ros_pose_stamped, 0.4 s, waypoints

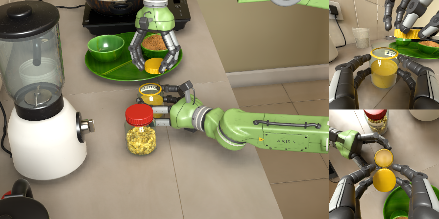R 716 -217 126, 9 23 -97, 92 -39 0, 36, tips 18 -26 147, 18 26 146, -18 33 147, -18 -33 147. L 728 -177 44, 69 -72 -10, -72 -69 0, 58, tips 19 37 146, 18 -37 146, -18 -37 147, -18 37 146. Camera 788 890 786, -7 -81 -58, -99 11 -3
right_pose: {position: {x: 0.7162, y: -0.2168, z: 0.1261}, orientation: {x: -0.827, y: -0.548, z: -0.101, w: 0.069}}
right_gripper: {position: 0.0359}
right_thumb: {thumb_x: 0.0184, thumb_y: -0.0260, thumb_z: 0.1465}
right_index: {index_x: 0.0184, index_y: 0.0259, index_z: 0.1463}
right_middle: {middle_x: -0.0184, middle_y: 0.0329, middle_z: 0.1472}
right_ring: {ring_x: -0.0184, ring_y: -0.0328, ring_z: 0.1473}
left_pose: {position: {x: 0.7280, y: -0.1774, z: 0.0443}, orientation: {x: 0.683, y: -0.293, z: 0.615, w: 0.263}}
left_gripper: {position: 0.0582}
left_thumb: {thumb_x: 0.0188, thumb_y: 0.0370, thumb_z: 0.1462}
left_index: {index_x: 0.0184, index_y: -0.0372, index_z: 0.1465}
left_middle: {middle_x: -0.0184, middle_y: -0.0371, middle_z: 0.1465}
left_ring: {ring_x: -0.0184, ring_y: 0.0375, ring_z: 0.1464}

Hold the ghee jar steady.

right_pose: {position: {x: 0.7194, y: -0.2077, z: 0.1250}, orientation: {x: -0.828, y: -0.546, z: -0.105, w: 0.071}}
right_gripper: {position: 0.0363}
right_thumb: {thumb_x: 0.0184, thumb_y: -0.0263, thumb_z: 0.1466}
right_index: {index_x: 0.0184, index_y: 0.0262, index_z: 0.1463}
right_middle: {middle_x: -0.0184, middle_y: -0.0100, middle_z: 0.1302}
right_ring: {ring_x: -0.0184, ring_y: 0.0092, ring_z: 0.1303}
left_pose: {position: {x: 0.7277, y: -0.1772, z: 0.0439}, orientation: {x: 0.684, y: -0.291, z: 0.616, w: 0.260}}
left_gripper: {position: 0.0435}
left_thumb: {thumb_x: 0.0183, thumb_y: 0.0078, thumb_z: 0.1376}
left_index: {index_x: 0.0184, index_y: 0.0052, index_z: 0.1308}
left_middle: {middle_x: -0.0184, middle_y: 0.0069, middle_z: 0.1295}
left_ring: {ring_x: -0.0184, ring_y: -0.0062, ring_z: 0.1305}
